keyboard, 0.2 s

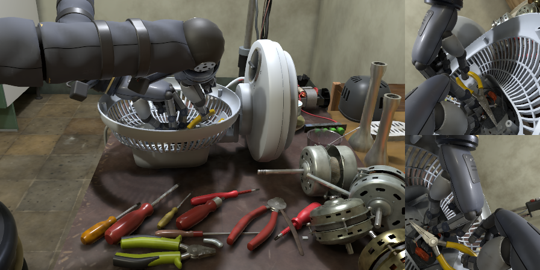R 3 300 701, 30 91 30, -38 -18 91, 9, tips 15 29 125, 15 64 125, 6 43 75, -10 40 66, -22 39 60. L -55 346 696, 39 92 6, -92 39 -1, 0, tips 14 -40 122, 23 -48 125, 6 -57 125, -10 -41 60, -22 -40 54. Camera 396, 1 45 89, 100 -2 0

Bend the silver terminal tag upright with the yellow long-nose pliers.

R> d1 f3 w1 x1
